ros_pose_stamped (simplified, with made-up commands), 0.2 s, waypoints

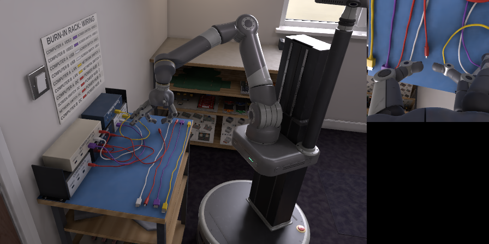R 453 -250 38, 10 -2 -99, 98 -19 10, 19, tips 0 -22 158, 30 124 157, 0 20 160, -30 124 158. Base. Camera 811 855 756, -34 -78 -52, -92 38 3
pose: {position: {x: 0.4533, y: -0.2497, z: 0.0378}, orientation: {x: 0.771, y: 0.635, z: 0.033, w: 0.040}}
gripper: {position: 0.0188}
thumb: {thumb_x: 0.0000, thumb_y: -0.0223, thumb_z: 0.1582}
index: {index_x: 0.0303, index_y: 0.1236, index_z: 0.1572}
middle: {middle_x: 0.0000, middle_y: 0.0199, middle_z: 0.1600}
ring: {ring_x: -0.0303, ring_y: 0.1238, ring_z: 0.1579}
base: {forward: 0.0000, left: 0.0000, turn_left: 0.000}

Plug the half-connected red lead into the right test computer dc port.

pose: {position: {x: 0.4564, y: -0.2293, z: 0.0178}, orientation: {x: 0.776, y: 0.629, z: 0.029, w: 0.042}}
gripper: {position: 0.0189}
thumb: {thumb_x: 0.0000, thumb_y: -0.0222, thumb_z: 0.1583}
index: {index_x: 0.0303, index_y: 0.1239, index_z: 0.1574}
middle: {middle_x: 0.0000, middle_y: 0.0202, middle_z: 0.1601}
ring: {ring_x: -0.0303, ring_y: 0.1246, ring_z: 0.1567}
base: {forward: 0.0004, left: -0.0001, turn_left: 0.000}
